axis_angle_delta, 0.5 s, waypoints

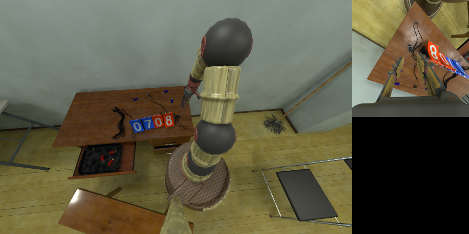R 418 -258 327, 12 14 -98, -12 98 13, 41. Base. Camera 30 147 1070, 39 -32 -86, -63 -78 0

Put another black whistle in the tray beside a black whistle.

position: 0.0 0.0 0.0; rotation: 0.79 -0.60 -0.11 0.1
base: 1.6 0.8 0.9
